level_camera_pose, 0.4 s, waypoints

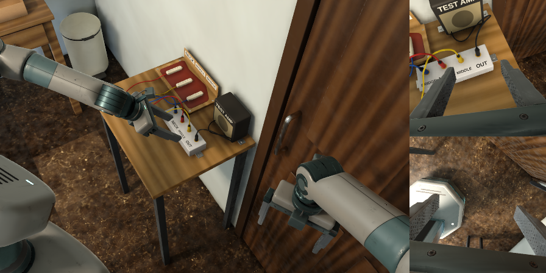R 235 862 343, 0 100 0, 87 0 -49, 128. L -63 990 739, 60 77 23, 35 0 -94, 77. Base. Camera 1135, 3 81 58, 100 -4 0
R559715336500600500587500451128 L484747435560577523535500406077 B500500500

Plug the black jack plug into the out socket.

done
